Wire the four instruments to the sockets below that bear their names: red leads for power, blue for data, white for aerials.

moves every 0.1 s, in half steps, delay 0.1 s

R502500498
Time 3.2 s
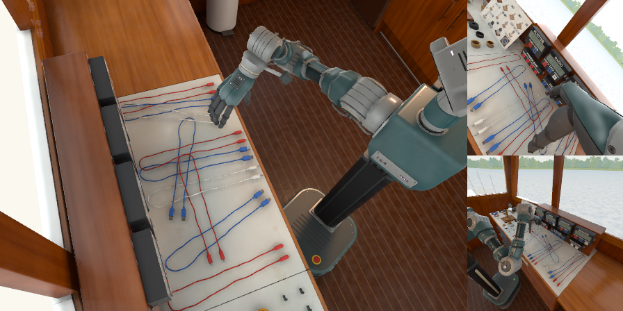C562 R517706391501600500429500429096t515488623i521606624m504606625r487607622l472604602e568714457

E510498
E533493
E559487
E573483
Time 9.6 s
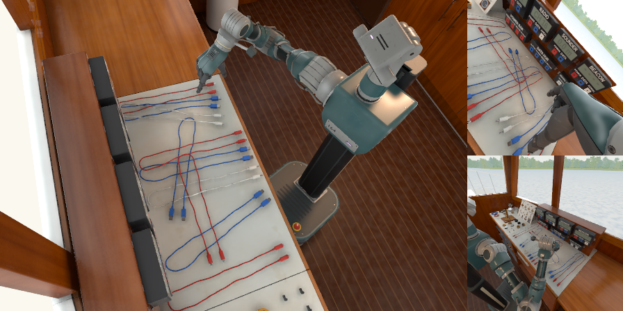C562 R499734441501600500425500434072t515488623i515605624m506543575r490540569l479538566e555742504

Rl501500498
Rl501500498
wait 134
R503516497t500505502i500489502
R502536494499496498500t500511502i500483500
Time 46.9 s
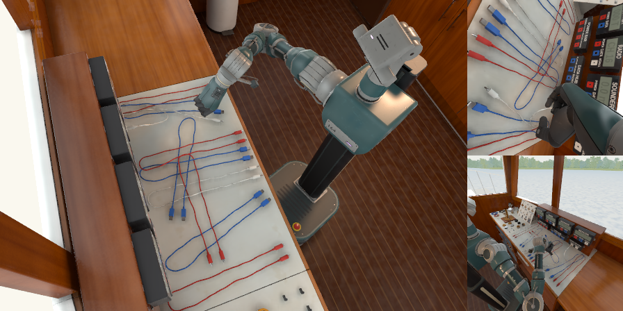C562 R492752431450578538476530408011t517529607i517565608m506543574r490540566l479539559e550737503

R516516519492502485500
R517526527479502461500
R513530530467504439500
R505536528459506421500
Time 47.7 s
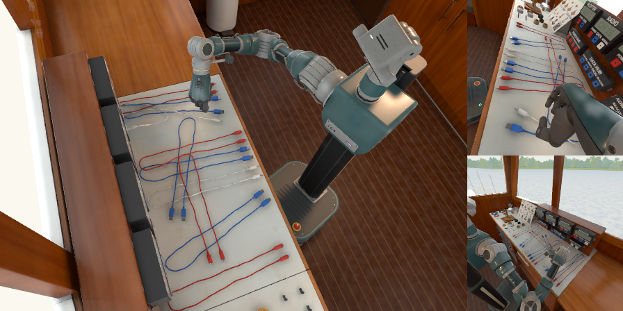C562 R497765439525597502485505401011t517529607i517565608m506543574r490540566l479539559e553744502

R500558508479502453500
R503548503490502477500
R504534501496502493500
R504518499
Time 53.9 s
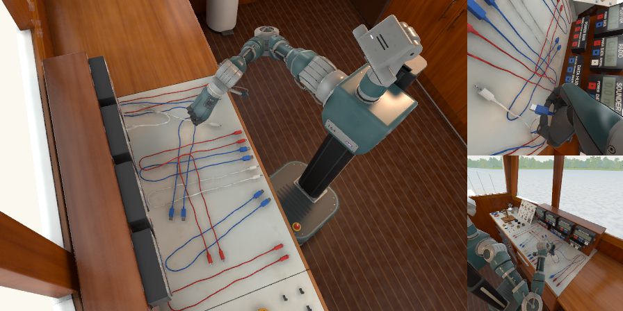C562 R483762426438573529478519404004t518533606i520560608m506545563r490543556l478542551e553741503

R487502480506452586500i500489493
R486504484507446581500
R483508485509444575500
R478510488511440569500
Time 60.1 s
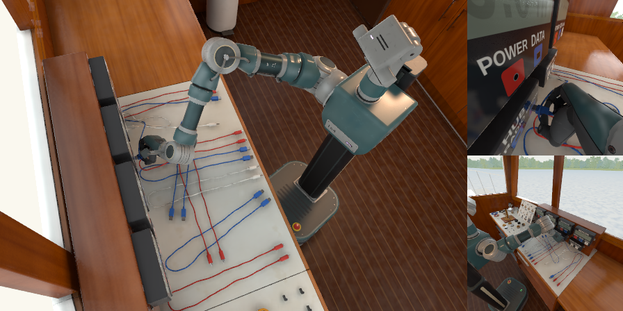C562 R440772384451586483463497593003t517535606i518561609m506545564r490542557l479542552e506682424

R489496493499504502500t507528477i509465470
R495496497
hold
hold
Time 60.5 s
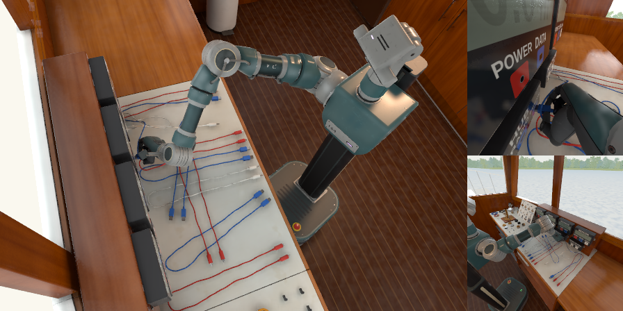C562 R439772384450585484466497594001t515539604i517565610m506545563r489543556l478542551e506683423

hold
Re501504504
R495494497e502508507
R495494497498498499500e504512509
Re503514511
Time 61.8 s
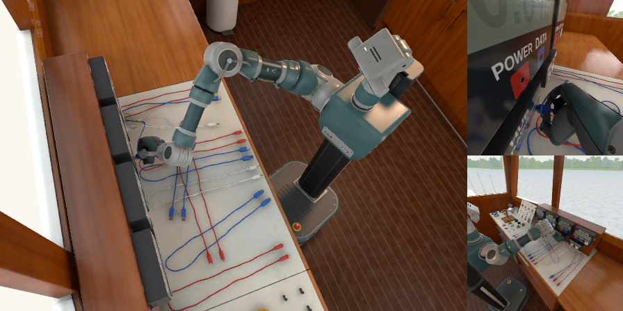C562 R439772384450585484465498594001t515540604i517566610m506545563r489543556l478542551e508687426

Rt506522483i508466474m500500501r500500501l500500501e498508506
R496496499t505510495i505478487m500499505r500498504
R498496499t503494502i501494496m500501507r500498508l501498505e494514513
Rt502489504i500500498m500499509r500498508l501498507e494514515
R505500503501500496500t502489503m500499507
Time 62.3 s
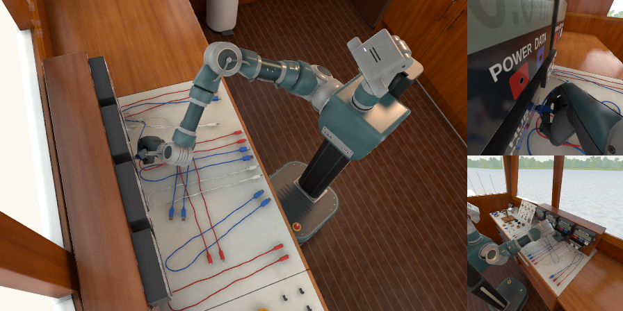C562 R439772384450585483465498594002t516537605i517563609m506544567r490541560l478541553e507688427

R514500508502500492500t501490503i499504500r500499503l500499504
R521500516501500490500t501493500i500502500l500500502
R522500518499500487500
R515500514t500500499i500499500
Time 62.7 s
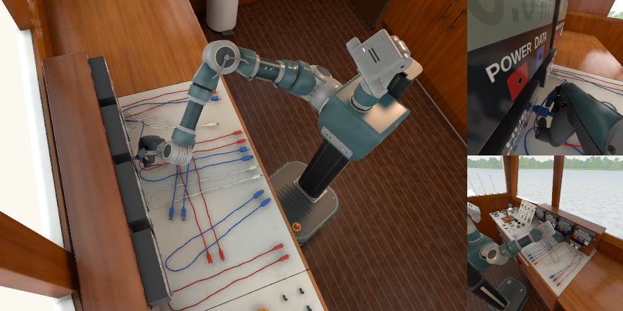C562 R441772385454587484465499594014t518526608i517566608m506543574r490540566l478539559e507689430

Rt500503499
Rt500504499
hold
Ri500497500
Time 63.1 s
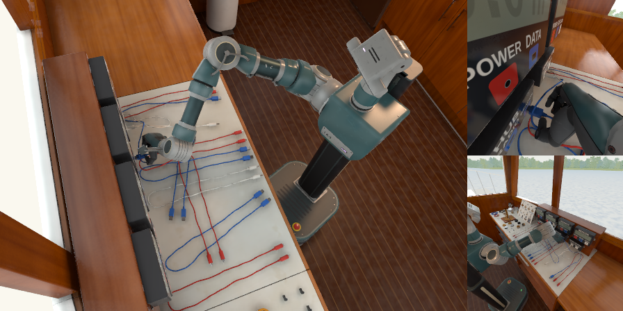C562 R442773387457589484465500594013t518527606i517566608m506543574r490540566l478539560e507688432

R506500500t500504500i501495500
hold
R509500498502500501500t500504500i501495500
Ri500495500
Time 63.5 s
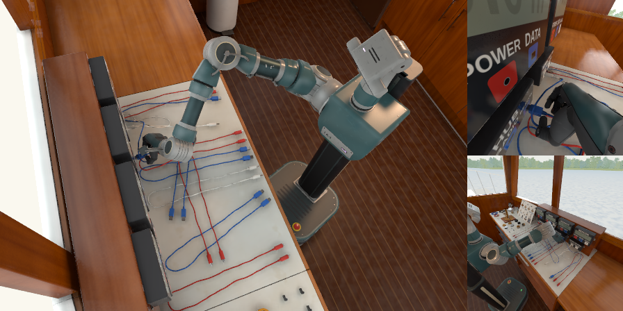C562 R443773387457589484465500594007t518530606i518562608m506543574r490540566l478539560e507688432

R507500498t499502500i500495500
R506500500501500498500t499503500i500495500
Rt500503500i501495500
R502498501500500500500t500504500i501495500
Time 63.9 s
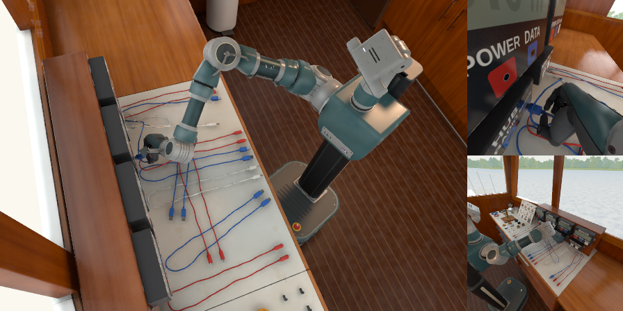C562 R444773387457589485465500594002t517533606i518556608m506543574r490540566l478539560e507688432

R499498498
R495498497499502502500t500501499i500497498
R493498494499504502500t501508495i501491494m500500498r500501498l501500498
R492500492499506504500t502515491i503485489m500500497r500500497
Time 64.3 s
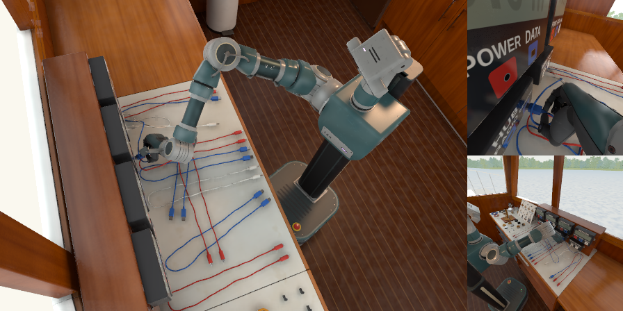C562 R443773387457589485465500594000t517535607i519553609m506543574r490540566l478539560e507688431

R490498491499506504500t503519489i504482487m500500497l501500497
R487496488499506504500t503517490i504483488m500500497r500500497
R485494488499506504500m500500497r500500497l501500498
R483496487499506504500i504483489m500500497l501500498
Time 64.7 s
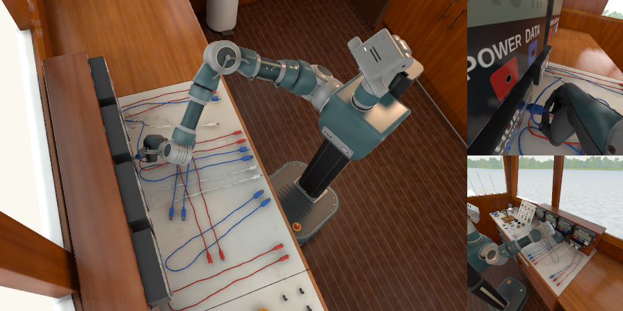C562 R442774386455588486470499595000t516539604i519552607m506544571r490540563l479539557e507690429

R481494485497506503500t504515492m500500497r500500497l500500498
R478494482497506503500t504514493m500500497l500500498
hold
Rm500500497r500501498l500501498
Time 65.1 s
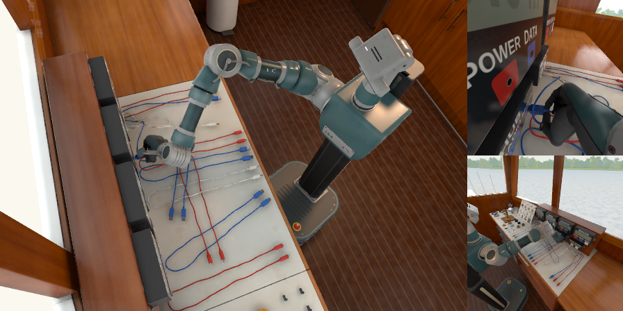C562 R442774386453587488475500597000t515540603i519552607m506544567r490540560l479540554e507691426

R479494484499498502500
hold
Rm500501498r500501498l500501499
hold
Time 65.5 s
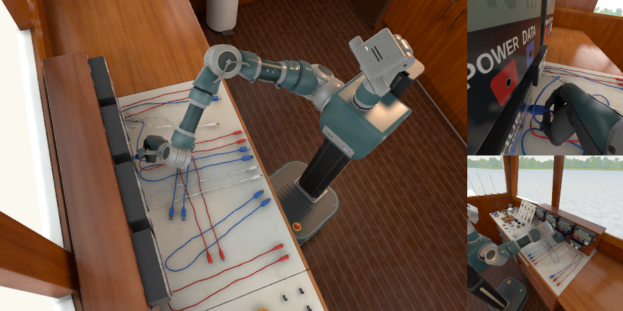C562 R442774386452587489476500597000t515540603i519552607m507544564r490541558l478540552e507691426

R478496480
R480498476r500502499l500501499
R481500472
hold
R481498476500498500500
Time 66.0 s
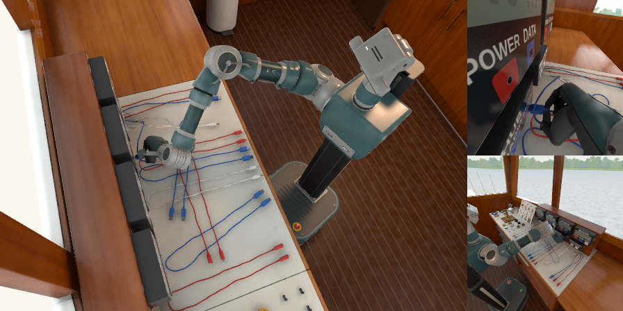C562 R442774386451587489476500597000t516541603i519553607m507545563r490543556l478542551e506691425

hold
hold
hold
R495494495500498500500t503510495i503485490m500500501r500500501l500499501
R504498501t502501500i501495496m500500502r500499504l501498502
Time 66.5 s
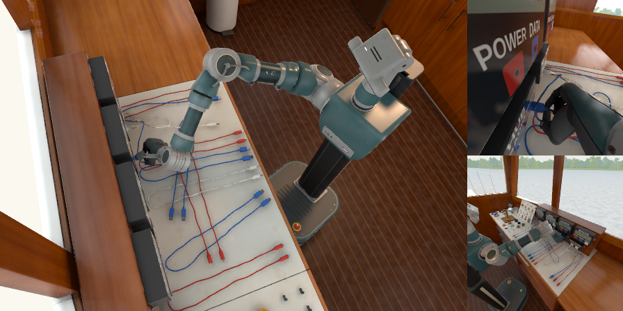C562 R441775384452587489477500597000t517542602i519552607m507545563r490543556l478542551e506692424

R505498503502500499500t501490503i499509500m500500506r500497509l501499505
R508492502t501486504i498515502m500499507r500499506l501498505e498502508
R514482504t500486505i498515502m500499507r500499503
R523470508500498500500t500489502i499509501m500500505r500500502l500500502
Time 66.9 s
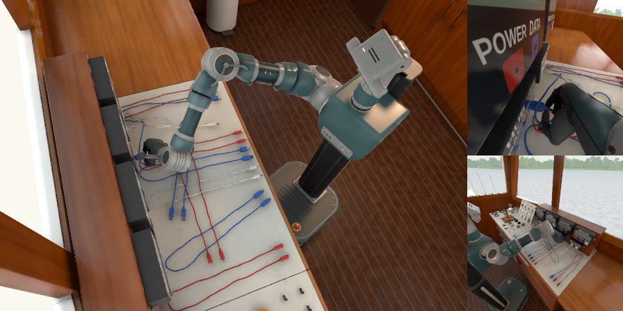C562 R442775384452587489476499597000t518536605i518558607m507544567r490541563l479540555e506691425

R539448517499492502500i500503500m500500506l500500502
R556430530499484504500t500499499m500500503
R572426548497468505500t500502499i500499500r500500502l500499502
R579436561497452505500e539468655
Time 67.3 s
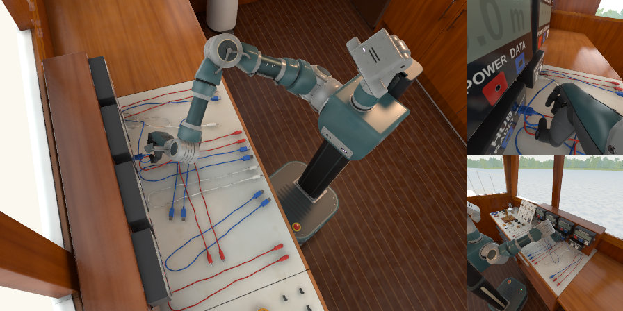C562 R449766388451586486471499596014t517526607i518567608m507544574r490541565l478540558e509683434

R581454569497454505500
R577470566497466503500t500501500
R555484544499482502500
R530494520
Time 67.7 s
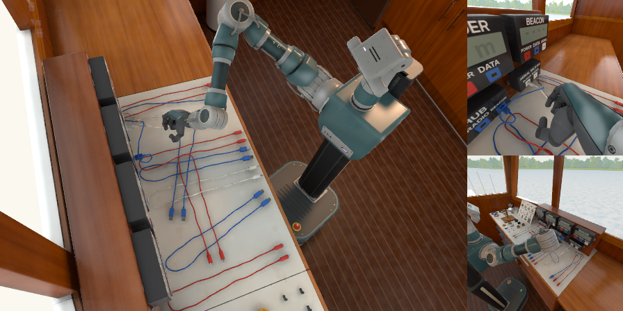C562 R465756402455584470445500583012t517528606i518566608m507544574r490540566l478539559e518680466

R511498505
hold
hold
hold
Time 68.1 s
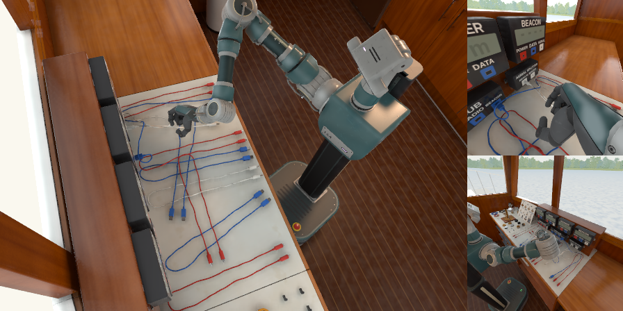C562 R468755404456584469442499582011t517529606i518566608m507544574r490540566l478539559e520682471

hold
hold
R502488499e501494504
R502472501e500480506
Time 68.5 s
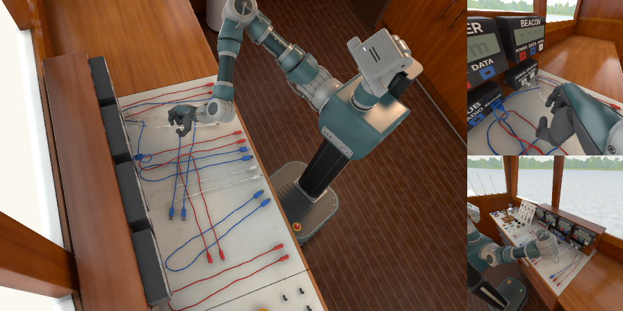C562 R468755404456584469443499582011t517529606i518566608m507544574r490540566l478539559e520682471

R502456501e500464506
R504454499e499458502
R504462499e498462499
R502478499e499476504
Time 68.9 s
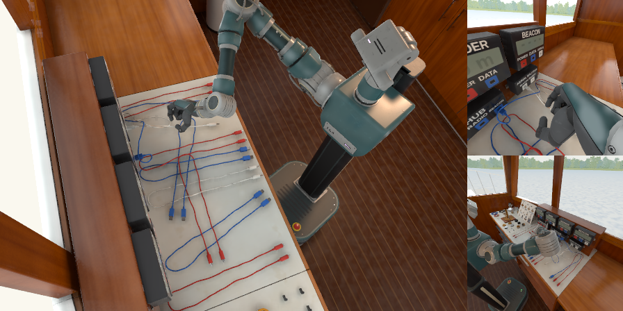C562 R468747404455584469443499582011t517529606i518566608m507544574r490540566l478539559e520675471

hold
hold
hold
hold
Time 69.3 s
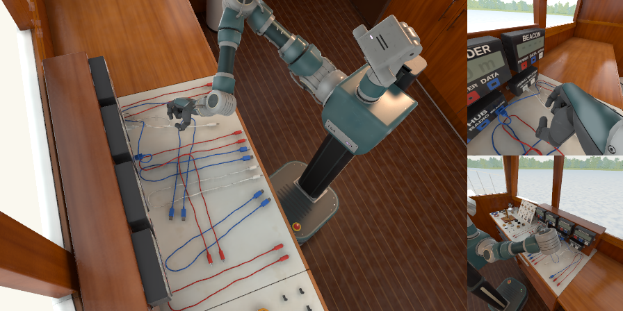C562 R468745404456584469442500582011t517529606i518566608m507544574r490540566l478539559e520672471

R504498499
R504498501
R501498504
R499498510500502500500
R495496517
R494496523498504501500e512504526
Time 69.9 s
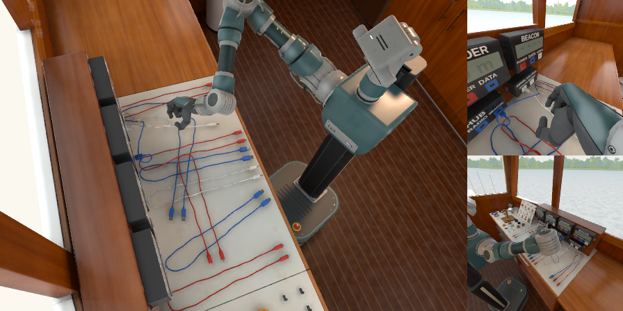C562 R468745406455584470443500582011t517529606i518566608m507544574r490540566l478539559e520672472

R492496529498504501500e513508528
R493496535498504501500e516512533
R492500539498504499500e517518538
R493504542498506499500e518522540
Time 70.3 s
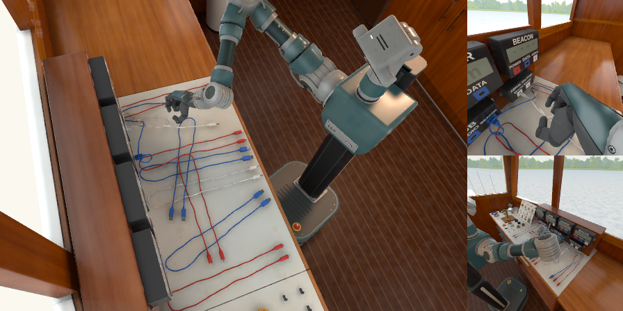C562 R465744413454583469445501584011t517529606i518566608m507544574r490540566l478539559e523674477

R493508542496506499500e518528540
R495510540497504497500
R498516537495502497500
R500522531495500497500e518544540
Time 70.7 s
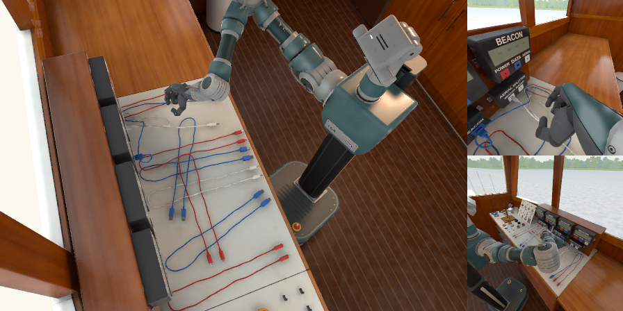C562 R464746421455583469448504585011t517529606i518566608m507544574r490540566l478539559e527679485

R503528521493500494500e515552537
R505534512494498492500e510558532
R506538502491494494500e508560525
R507540488491490494500e505560520
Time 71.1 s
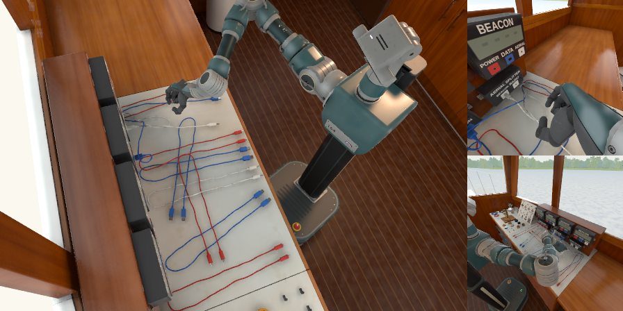C562 R464753425459584464447511584011t517529606i518566608m507544574r490540566l478539559e530689493

R511542474491488494500e498562508
R515542460493484494500e492562500
R516538448493480494500e487556494
R518532434493476496500e486554490
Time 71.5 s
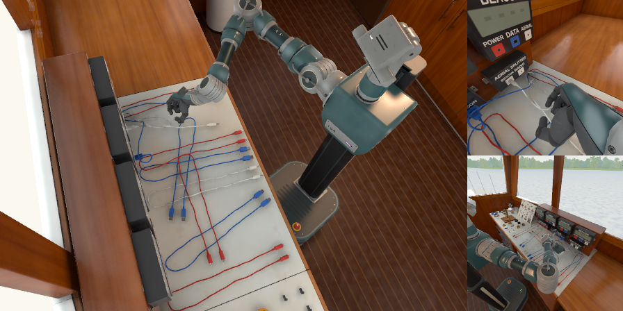C562 R466762419467583455440518578011t517529606i518566608m507544574r490540566l478539559e529702495

R518530424493474496500e479556480
R521522414494472498500e473546470
R522514409496470501500e471536463
R525508405497468503500e469528461
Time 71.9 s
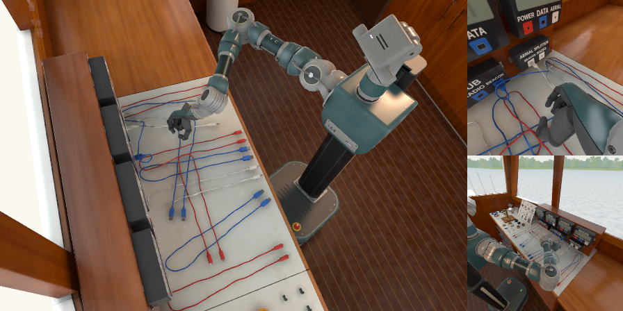C562 R470768403478582446427523564011t517529606i518566608m507544574r490540566l478539559e525714491

R527504406498468506500e468522456
R527494408500468508500e469516454
R528490410502468509500e469508454
R527486414504468509500e469498454
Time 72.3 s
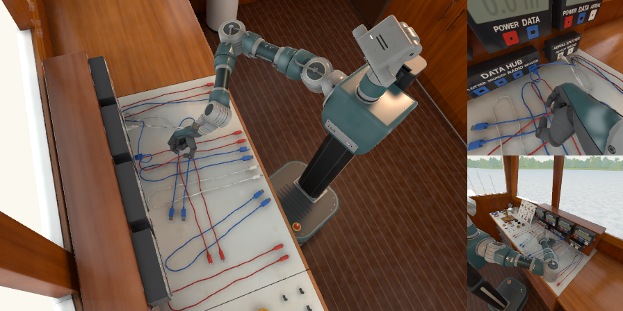C562 R475768383488581442413520546011t517529606i518566608m507544574r490540566l478539559e518719481

R527482422503470511500e473494455
R525480430505472514500e475490460
R525480436505474514500e478490459
R522480442505476514500e480486459
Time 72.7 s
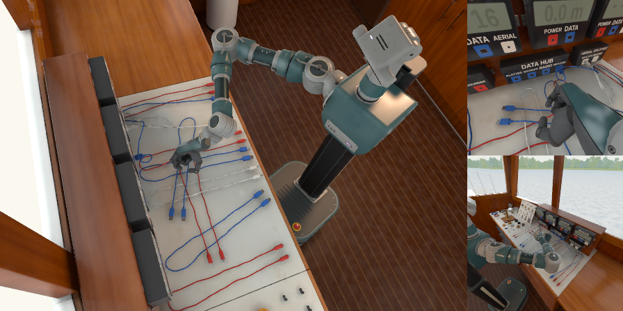C562 R480765368493582443404511527011t517529606i518566608m507544574r490540566l478539559e512719471

R519482451505478512500e484480469
R517482459505482512500e485478469
R517484467505486512500e488480476
R513486475506488510500e491486479
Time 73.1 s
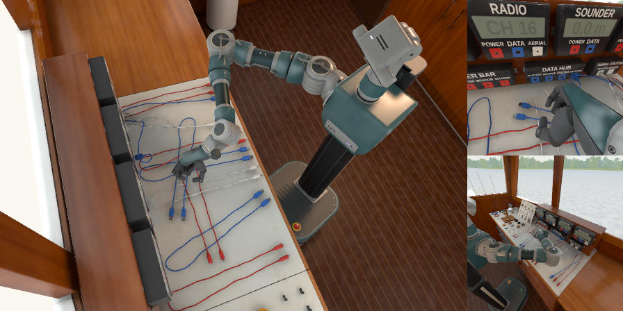C562 R483762358494584445401502513011t517529606i518566608m507544574r490540566l478539559e508715464

R511490480504490507500e494490484
R508492486503492505500e496492491
R506494491e498492499
Re500496500
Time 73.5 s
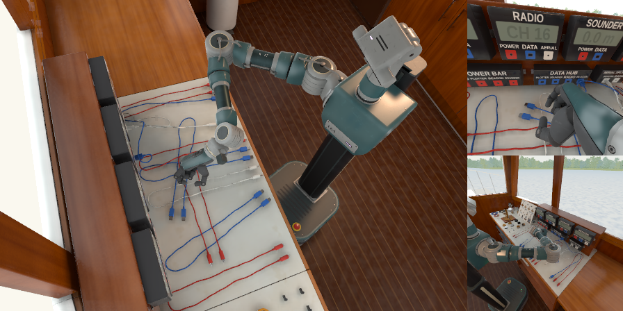C562 R485760354494585447400497507011t517529606i518566608m507544574r490540566l478539559e506712460

hold
hold
R495510495
R485524488
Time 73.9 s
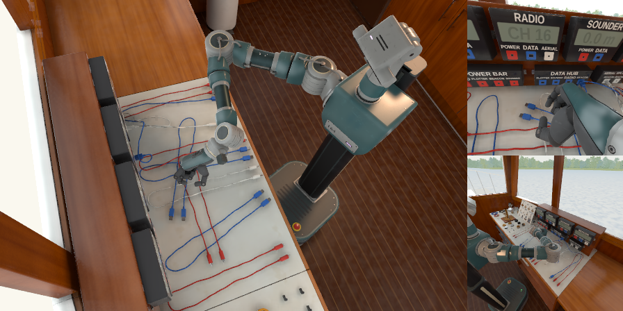C562 R485760354494585447400497507011t517529606i518566608m507544574r490540566l478539559e506712460

R471548476
R459562468499500502500
R459564468
R464552474
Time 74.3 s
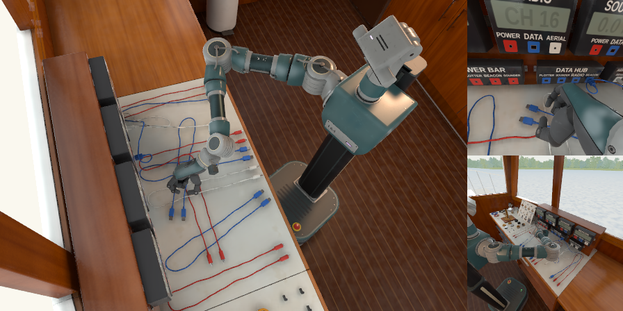C562 R478770349494585447400496506011t517529606i518566608m507544574r490540566l478539559e505715455

R476534481
R486522490
R495510495
R499504498
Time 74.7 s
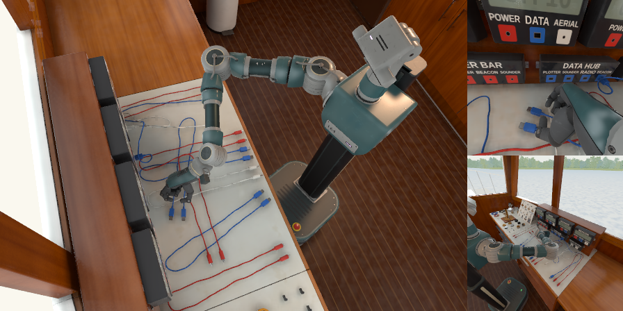C562 R473777346494585447400496506011t517529606i518566608m507544574r490540566l478539559e504719450

hold
hold
hold
R485504488501500482500
R471512478500502463500
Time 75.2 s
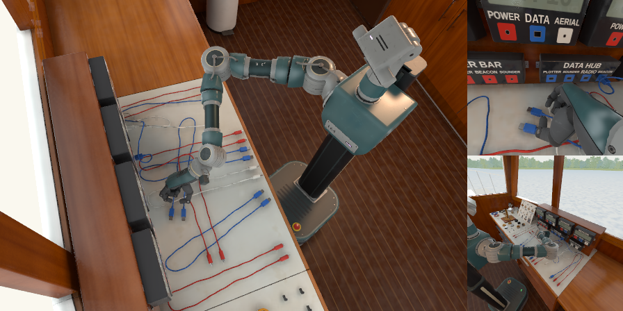C562 R472777345493585447400496506011t517529606i518566608m507544574r490540566l478539559e504719449

R476522475498502462500
R494532484497502474500
R504534493499500487500
R504528499
